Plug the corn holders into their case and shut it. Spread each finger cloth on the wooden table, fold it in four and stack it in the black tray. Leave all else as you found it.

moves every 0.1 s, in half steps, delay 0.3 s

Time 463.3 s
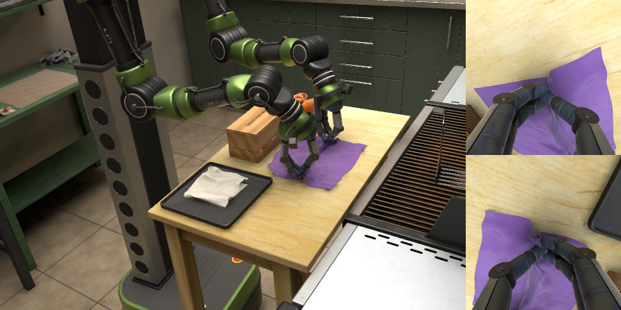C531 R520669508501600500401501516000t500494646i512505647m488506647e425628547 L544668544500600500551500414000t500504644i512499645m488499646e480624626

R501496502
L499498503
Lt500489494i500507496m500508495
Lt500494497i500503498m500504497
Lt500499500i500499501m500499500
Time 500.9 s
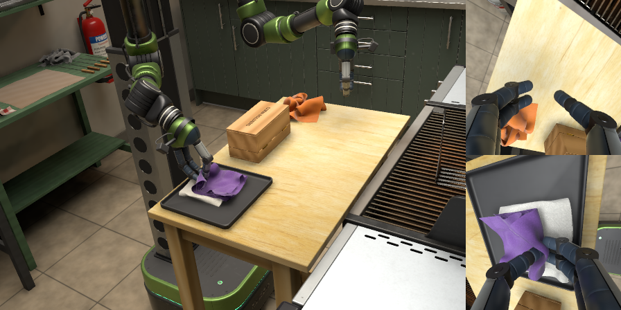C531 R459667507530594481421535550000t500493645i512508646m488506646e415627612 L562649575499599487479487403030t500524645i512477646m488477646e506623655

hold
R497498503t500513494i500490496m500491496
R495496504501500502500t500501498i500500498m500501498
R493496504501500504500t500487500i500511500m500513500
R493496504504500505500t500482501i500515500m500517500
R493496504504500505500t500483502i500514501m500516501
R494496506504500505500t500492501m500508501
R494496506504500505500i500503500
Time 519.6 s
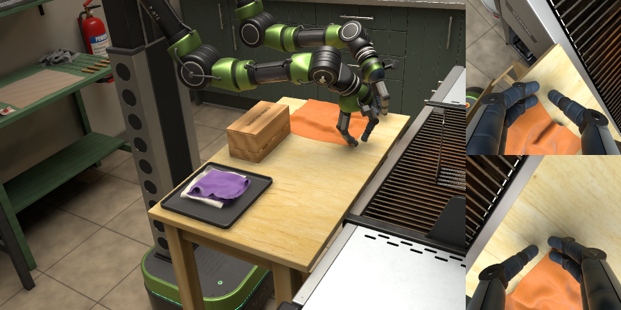C531 R563669539509600499403509479013t500484646i512515646m488514646e460620569 L588670578519593468515465408012t500515645i512486646m488486647e504626662

R490500509494492481500
R492504507496494487500 Lm500497500
R495508504
R497508503
R498504501
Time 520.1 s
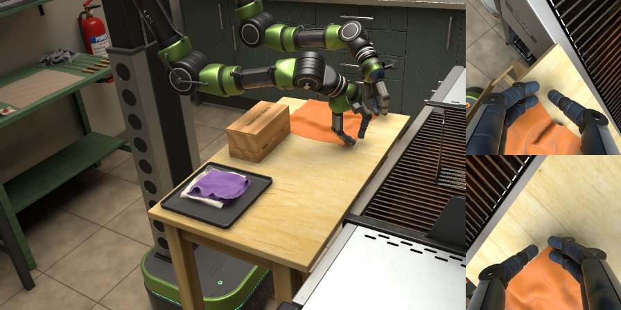C531 R561669541524597497407522471013t500484646i512515646m488515646e452624573 L588670578519593468515465408012t500515645i512486646m488486647e504626662

hold
hold
R502498493 L503500495
R507498483 L510500491
R511498475 L514500485
R512500473 L516500484
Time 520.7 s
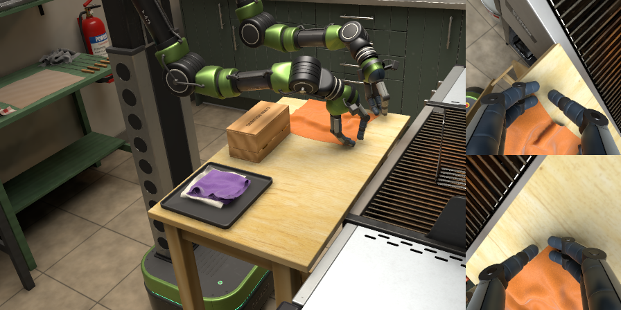C531 R560670541527596496408525470013t500484646i512515646m488515646e450625573 L588670578519593468515465408012t500515645i512486646m488485646e504626662

R510500473 L515500482
R510500473 L516500484m500498502
R511498475 L516500484
R511498475 L516500484
R512498473 L515500482
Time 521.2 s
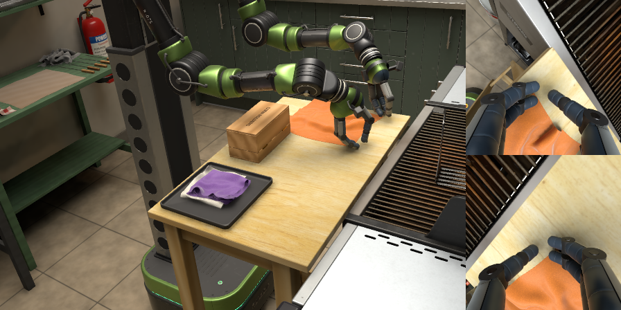C531 R563670537527596496408525470013t500484646i512515646m488514646e453623571 L591670575518593468516465408012t500515645i512486646m488485646e507624660

R512498473 L515500482
R512498473 L515500482
R510498473 L516500484
R510498473 L516500484
R510498473 L514500485
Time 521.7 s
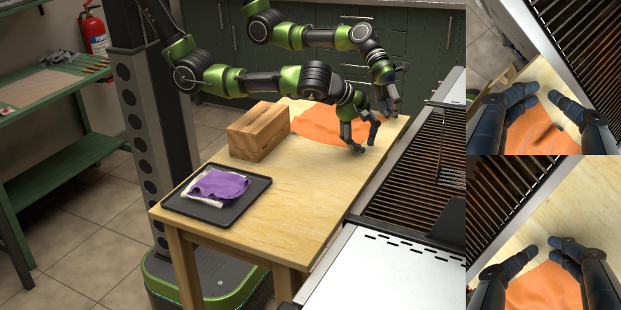C531 R565670531527596496408525470013t500484646i512515646m488514646e457621567 L595670571518593468516465408012t500515645i512486646m488486647e512622656

R512498473 L514500485m500496501
R512498473 L516500484
R511500475 L516500484
R511498475 L516500484
hold
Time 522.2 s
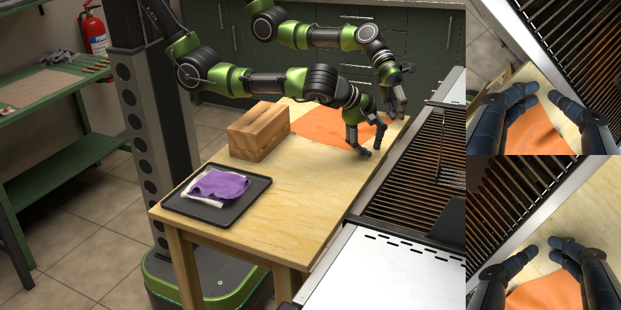C531 R568670526527596496408525470013t500484646i512515646m488514646e460618564 L598670568518593468516465408012t500515645i512486646m488486647e515620654

L504500494
R499498498
hold
hold
R497486503
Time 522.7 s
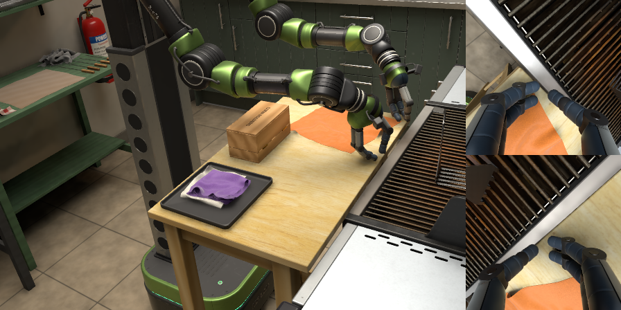C531 R570670521527596496408525470013t500484646i512515646m488514646e463616561 L601670565518593468516465408012t500515645i512486646m488485647e518617651

R493474504
R485466513501500504500
R478464524501498508500
R469474540501496516500 Lm500498501
R462486552504496524500
R455496561504496530500
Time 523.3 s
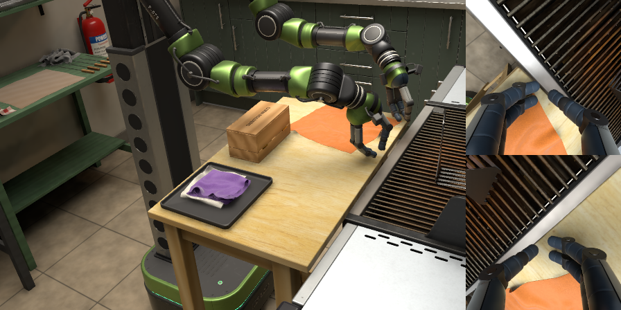C531 R569667522527596496408524470013t500484646i512515646m488514646e462617563 L601670565519593468515465408012t500515645i512486646m488485647e518617651

R454500564504496532500
R458508558503496528500
R467518547504496524500
R478528530
R488532514
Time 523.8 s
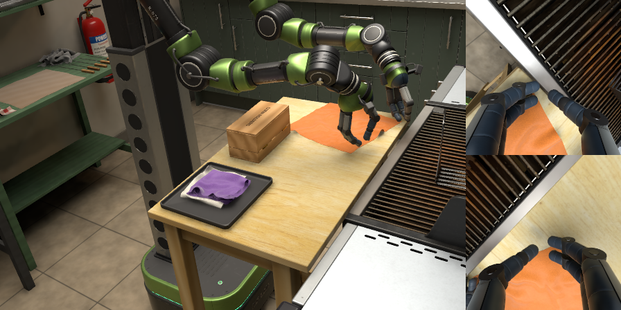C531 R561664532511599498406510468013t500484646i512515646m488515646e461619566 L601670565519593468515465408012t500515645i512486646m488485647e518617651

R494530506
R496522501
hold
hold
R498500501
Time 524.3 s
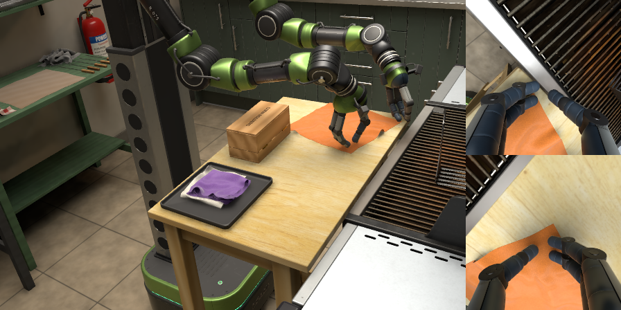C531 R557670538501600500406501466013t500484646i512515646m488515646e461619568 L601670565519593468515465408012t500515645i512486646m488485647e518617651

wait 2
R503500495500496500500
R506500487500494500500
R511500482500490500500 L497502499
R510500480500490500500t500500499
R510500480500490500500 L495500497
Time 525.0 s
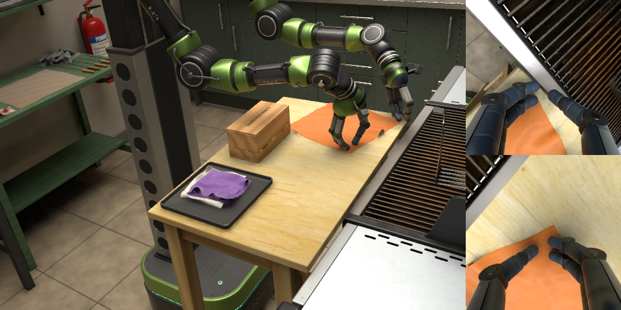C531 R557671538501600500406501465013t500484646i512515646m488515646e462619567 L601670565519593468515465408012t500515645i512486646m488485647e518617651

R511498482500490500500
R511498482500490500500i500500501
R510498480500490500500 L496500499
R510500480500490500500t500504499i500497499m500497499
R510500480500488500500t500507497i500495498m500494498 L495500497
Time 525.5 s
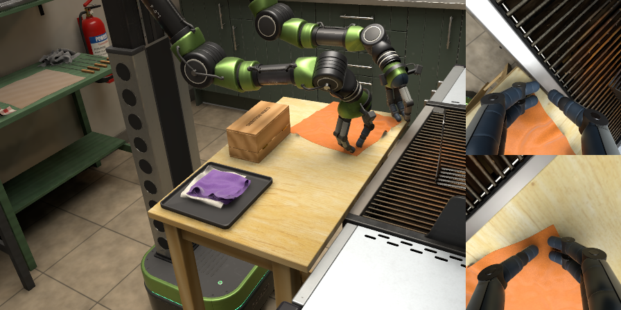C531 R559671534500600500409501459013t500484645i512514646m488514646e465616565 L600670565519593468515465408012t500515645i512486646m488486647e518617651

R510500480500488500500t500508497i500494498m500493498
R511498482499490498500t500504499i500497499m500496499
R511498482499490498500t500500501m500499500 L497500499
R511496482499490498500t500498502i500501501m500501501
R510498480500490500500t500498501m500502501 L495500497
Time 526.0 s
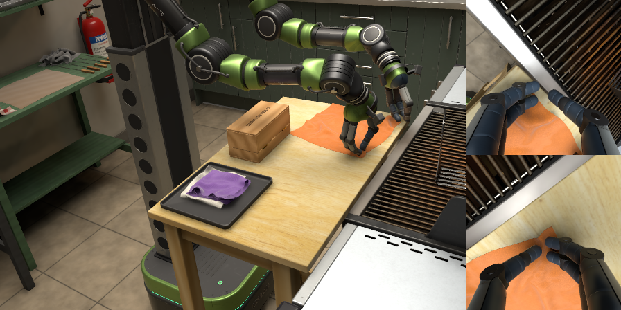C531 R562672529500600500413500452001t500491642i512509645m488509645e470612560 L600670564519593468515465408012t500515645i512486646m488486647e518617651

R509498482500490500500t500494502i500505502m500506502
R506498487
Ri500504501
Ri500504501
hold
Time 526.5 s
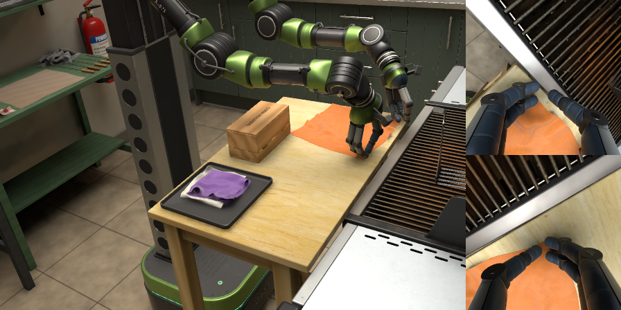C531 R564671526501600500416501446005t500489644i512511646m488511646e473608557 L600670564519593468515465408012t500515645i512486646m488486647e518617650

Rt500498500m500502500
hold
R498492501i500502500 L498494501
R498478501t500500501m500500501 L498482501m500498500
R495460504500504500500t500501500m500499500 L491466505503498501500
R487444513500510500500i500499500m500499500 L478448511506496504500m500500499
R483446518500514500500 L473448515508494506500m500501500
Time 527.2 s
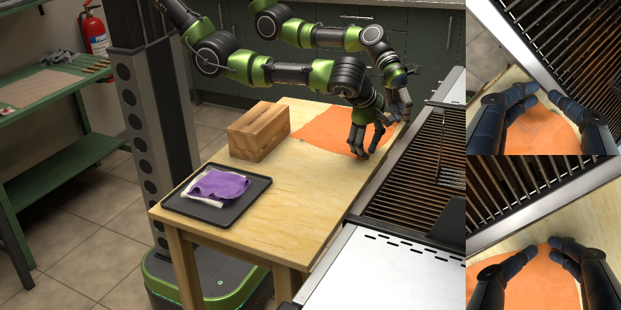C531 R565671525501600500417501445014t500484645i512515647m488515646e474607557 L600670564519593468516465408012t500515645i512486646m488485647e518617650

L478464511
Lm500501500
L497496503
R500498500
hold
